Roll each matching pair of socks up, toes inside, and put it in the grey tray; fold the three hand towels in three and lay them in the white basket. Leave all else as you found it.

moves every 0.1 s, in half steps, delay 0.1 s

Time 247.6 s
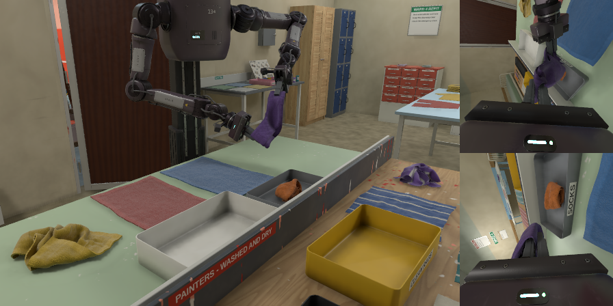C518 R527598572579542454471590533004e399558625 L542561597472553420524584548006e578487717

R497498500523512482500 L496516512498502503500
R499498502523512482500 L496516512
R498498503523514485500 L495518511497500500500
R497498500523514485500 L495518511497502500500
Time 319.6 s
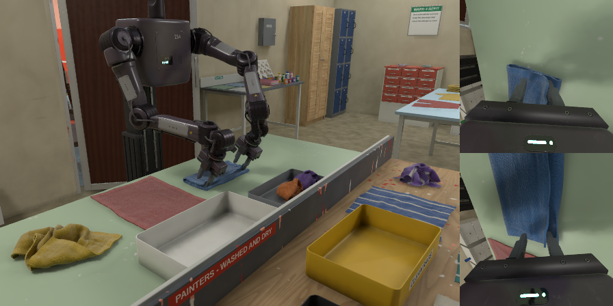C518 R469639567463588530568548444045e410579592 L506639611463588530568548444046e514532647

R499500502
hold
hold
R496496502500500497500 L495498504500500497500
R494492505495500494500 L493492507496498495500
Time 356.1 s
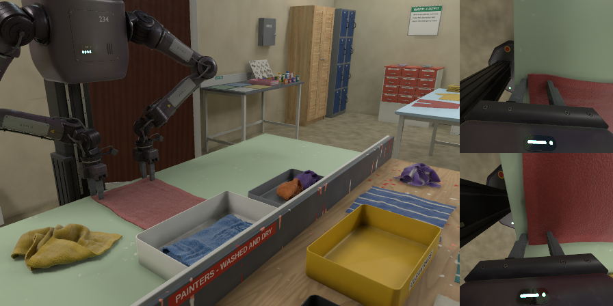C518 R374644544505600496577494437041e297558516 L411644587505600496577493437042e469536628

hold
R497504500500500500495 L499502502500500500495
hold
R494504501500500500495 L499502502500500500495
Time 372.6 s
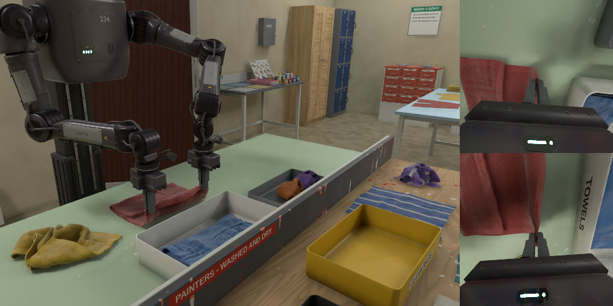C518 R434629489499600501577502437005e351569517 L472629531498600501577502437005e478519592

R471476523496500495500 L471476523496500495505
R471480523494500495500 L471480523495500494500
R471482523495500494500 L471482523495500494500
R470484525493500493500 L468484527493500493500
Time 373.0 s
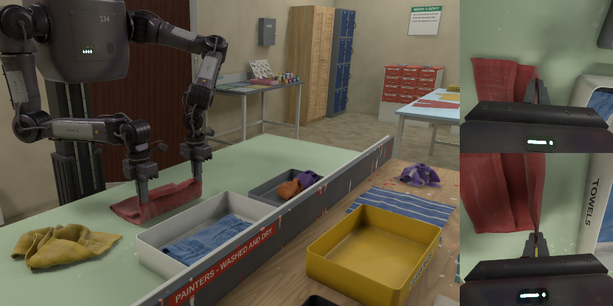C518 R428624494502600498577497437005e341570517 L466624537502600498577497437005e480516598

R468486527493500493500 L468486527494500491500
R467488528493500493500 L467490528494500491500
R467494525494500491500 L468492527494500491500
R468500524493500490500 L470498525493500490500
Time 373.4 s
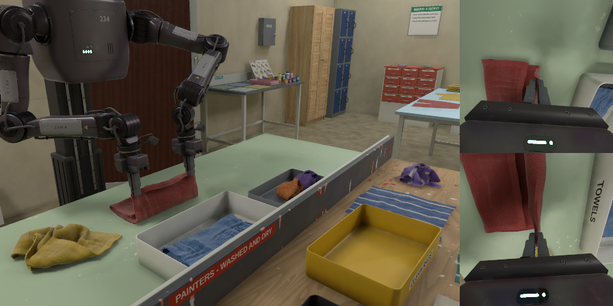C518 R422621500508599493577489437005e330569515 L459621542508599493577489437005e481515605

R470506525489500487500 L471506523489500487500
R471512523488500486500 L472512524488500486500
R472518524489500487500e453486469 L471518523488500486500e497510518
R474520523489500487500e461484465 L471522523488500486500
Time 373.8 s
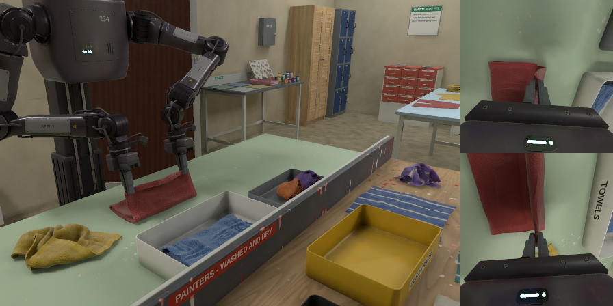C518 R416623505517597485575477438005e319567511 L453623548518597486575477438005e480517611

R474522523489500485500e470484463 L472522522488502486500
R474524523489500485500e478484462 L475522521489500485500
R475524521488500486500 L475522521489500485500
R476524520488500486500 L475524521488500486500e495512496
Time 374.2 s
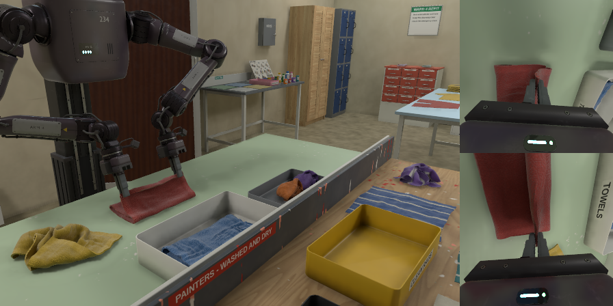C518 R410628510528593477572464441005e312563502 L448628552528593477572464441005e479520613

R476524520488500486500 L477524518488500486500e496514485
R476526520488500486500 L479524519488500486500e494518464
R477526518488500486500 L478526516488500486500e490526456
R479524515489498487500 L481524513488500486500e479546485
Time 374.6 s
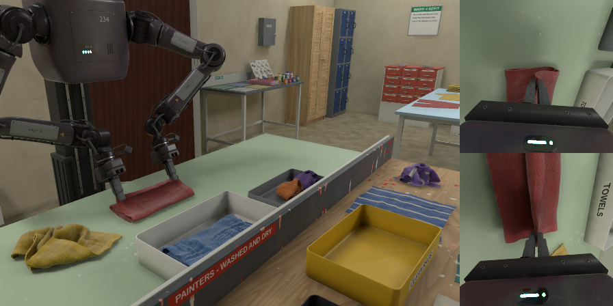C518 R405634514537588469568452445005e311562498 L443634557537588470568452444005e478524610

R482522514491500489500 L483520513489500487500e468562514
R486518512494500491500 L489516512491500491500e471552516
R491512509495500494500 L494510508493500493500e479534505
L496504502e488518499
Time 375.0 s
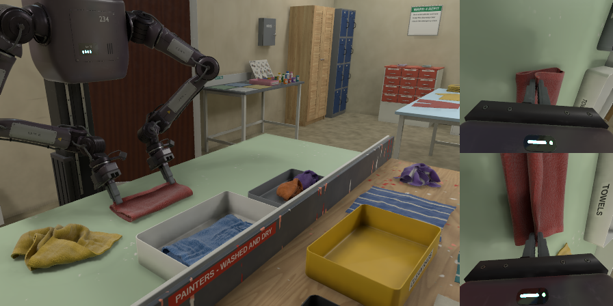C518 R402638517544582464564443448005e310562500 L440639560543583464564444447005e473534610

L498500499
R498500499
hold
hold
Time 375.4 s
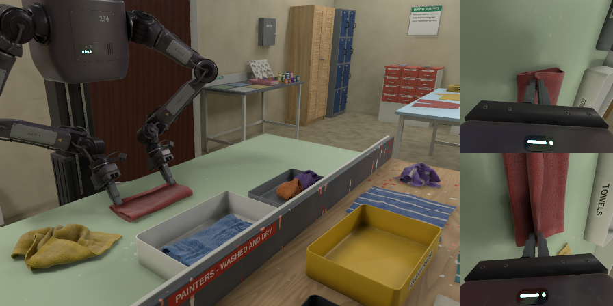C518 R402639517544582463563443448005e310562501 L440639560545582464563442448005e471537609

hold
R497498500500500500540 L499498502500500500540
R497498500500500500540 L500500500500500500540
R497500500500500500540 L498500499500500500540
R497500500500500500540 L497500500500500500540
R498500499500500500537 L499498502498500499540
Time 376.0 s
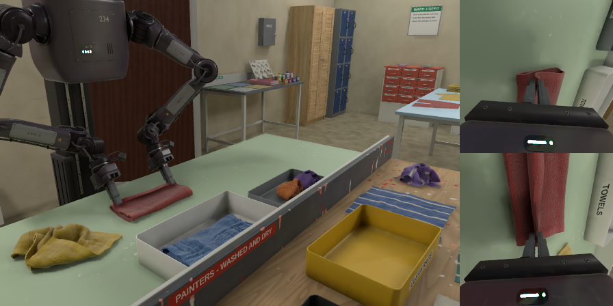C518 R402639517544582464564443448009e310562501 L440639559544582464563443448005e471537610

L499498502498500499530
hold
hold
hold
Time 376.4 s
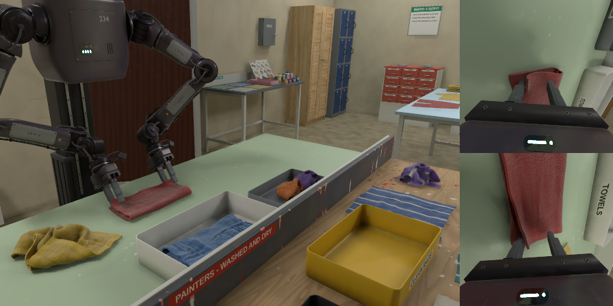C518 R402639517544582464564443448046e310562501 L440639559545581463563442448044e471537609

hold
R499498502 L496500502502500501500
R501492498503500502500 L500494500505500504500
R499482502506500505500 L496482502505500506500e504490550
R487468511507500507500 L485468511506500509500e501488560
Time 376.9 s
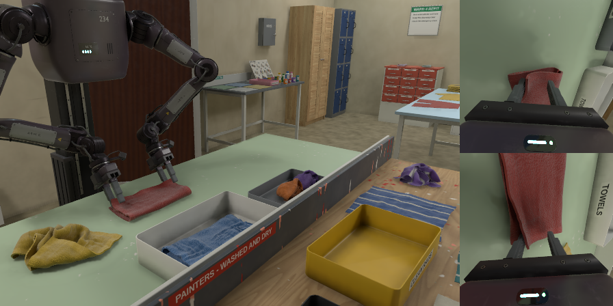C518 R402638517543583464564444447046e310562500 L440638559544583464564444447046e472536611

R480464518507494510500 L478462516507494510500e496490564
R485472514505486511500 L486472512506484512500e486496564
R494482505505478511500 L494482505505476511500e481504560
R500488503505474511500 L499486502505472511500e475510556
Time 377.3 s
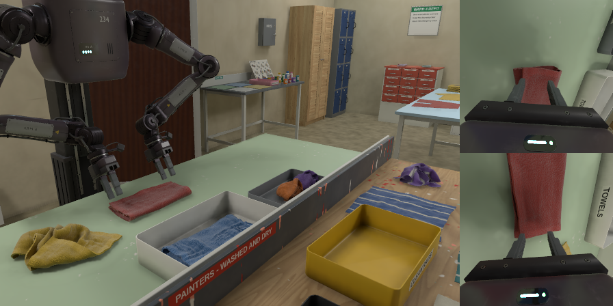C518 R399631519539587471570451448046e308560498 L437632562539587471571452449046e471534625

R502490501505472511500 L500488500505472511500e466516557
R500490503505472511500 L497490500505472511500
R499492504505472511500 L497492500505472511500
R499494504506472509500 L499492502503470510500
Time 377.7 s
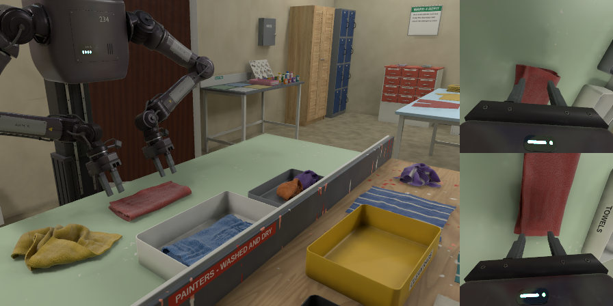C518 R400629519536591482584459463046e305556492 L437629562536592482584460464046e463538637

R499494502504478508500 L502494504501476508500
R497496500502488504500 L502496501502488504500
hold
hold
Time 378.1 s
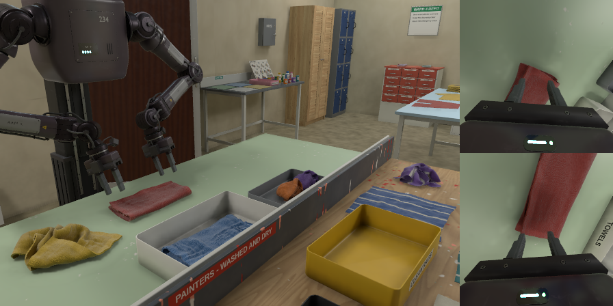C518 R400628520533594489591465476046e301555493 L437628563533594491591466477046e452544646

hold
hold
R498500503
hold
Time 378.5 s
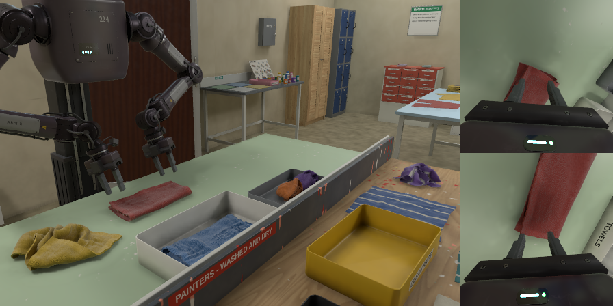C518 R400628520533594490591465476046e301555493 L438628562533594491591466478046e451544646

R500500503
hold
hold
hold
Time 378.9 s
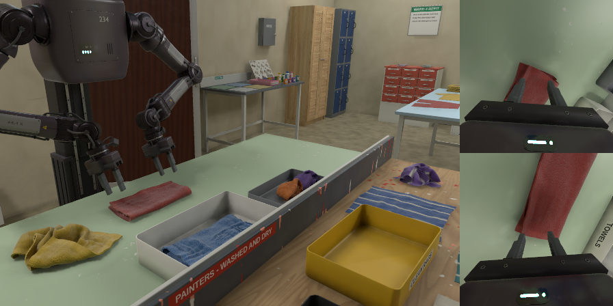C518 R400628520533594490590465476046e301555494 L438628562533594491591466478046e452544646

R499498502502488504526 L497498498499488504526
R500498503503476510500 L497498498501476508500
R499498502503472510500 L496498502503472512500
R497498500503472510500 L499498502502470511500
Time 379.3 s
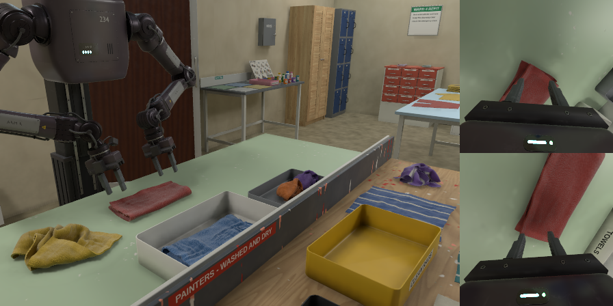C518 R401628520530595495594469486046e300555497 L437628562529595495595470488058e444548648

R498500499501470508500 L502500501497470510500
R503502500498470506500e510512527 L504500495495472511500
R505502496499470504500 L504502495495472511500
R505502496499470504500e518514523 L505502494496470509500
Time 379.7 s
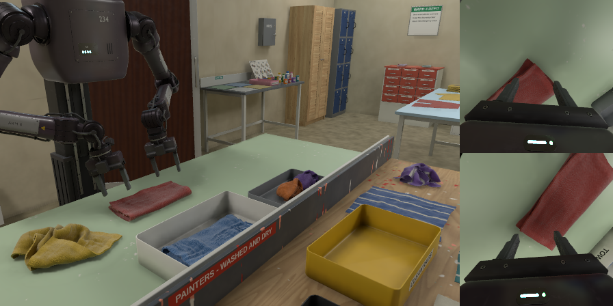C518 R401628520525597501596475508072e300558505 L438628562521598499597480510072e425555651

R504502498496470505500 L503502492495470511500
R506502495496470505500 L503502492495472511500
R507504493499470504500 L505502494495472511500
R509504494499470504500 L506504492495472511500
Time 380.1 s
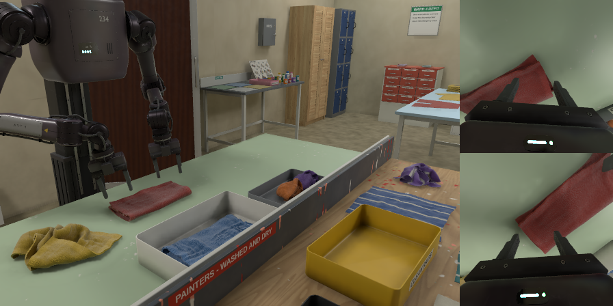C518 R403629518521598505593478530072e304561509 L439629560512599499594489532072e408559647

R509504494498472506500 L507506490495472511500
R510506493496472505500 L508506489496472512500
R511508491498470503500 L510506490496472512500
R510508490499470504500 L510506490496472509500
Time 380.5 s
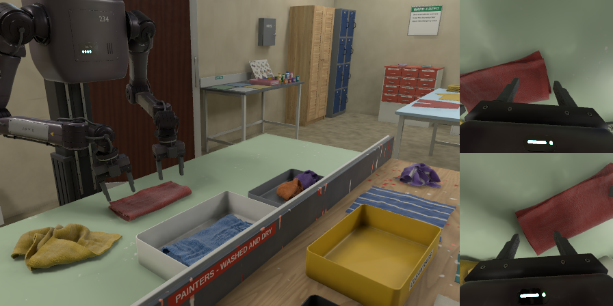C518 R405630517516598508584482551072e311565514 L441630558503600497585499552072e395562638

R510508490498470506500 L509508487496470509500
R511510491496470505500 L509508487495472511500
R511510491498474503500 L510510490495474511500
R509508491498476503500 L507510490496476509500
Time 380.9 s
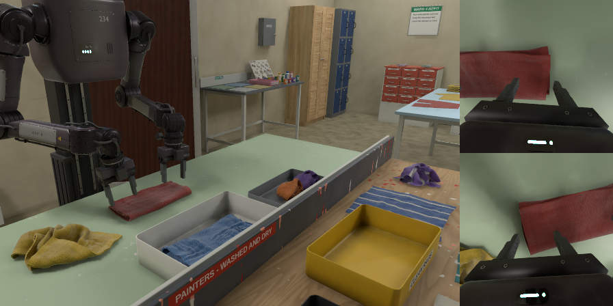C518 R408633514511599509571486569072e320568516 L443632555496600493572508569072e387564627

R506506495498482503500 L506506492498484506500
R504504498499490502500 L505502496498490503500
R501502498500496500500
L497500500
